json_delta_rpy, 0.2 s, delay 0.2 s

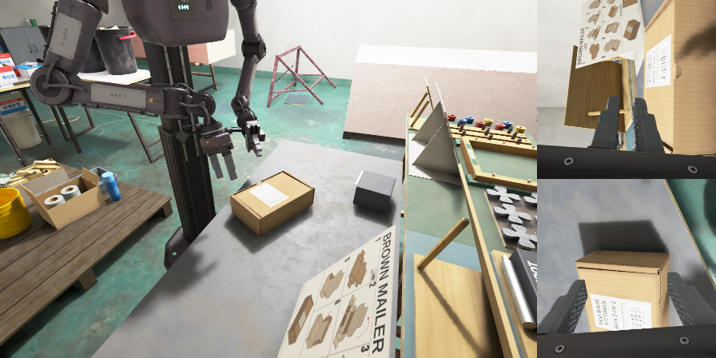R 378 -121 161, 40 -3 -91, -91 6 -41, 78. L 319 67 147, 87 -48 -15, -13 7 -99, 13. Base. Camera 951 -504 605, -59 58 -56, 70 71 0

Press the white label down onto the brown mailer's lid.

{"right": {"grip": 1.00}, "left": {"position": {"x": -0.4, "y": 20.1, "z": 11.0}, "rotation": {"roll": 0.1, "pitch": 0.3, "yaw": 0.0}, "grip": 0.67}}
